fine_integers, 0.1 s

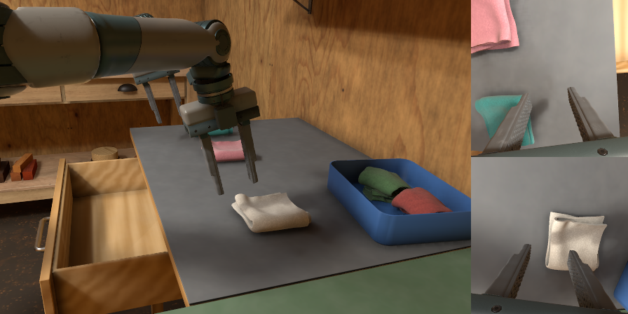R 801 -282 891, 24 0 -97, 97 0 24, 58. L 770 235 886, 27 -3 -96, -96 0 -27, 57. Base. Camera 566 -939 1203, 31 88 -35, 95 -32 3
80148,-28173,89107,20960,20882,2528,5770,77003,23537,88630,-20799,20974,-3170,5714,0,0,0

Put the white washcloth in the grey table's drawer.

80147,-28166,89108,20963,20885,2525,5770,80454,27964,88916,-20896,20920,-2889,5686,19,-5,3
